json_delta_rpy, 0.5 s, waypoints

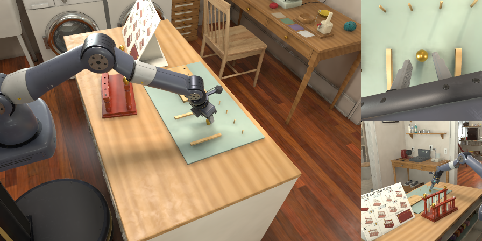R 767 -151 57, 41 12 -90, 28 -96 0, 42. Base. Camera 288 -871 891, 31 63 -71, 91 -40 4

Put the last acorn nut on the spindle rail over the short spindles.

{"arm": {"position": {"x": 13.4, "y": 3.6, "z": -29.5}}, "base": {"forward": 0.0, "left": 0.1, "turn_left": 0.0}}
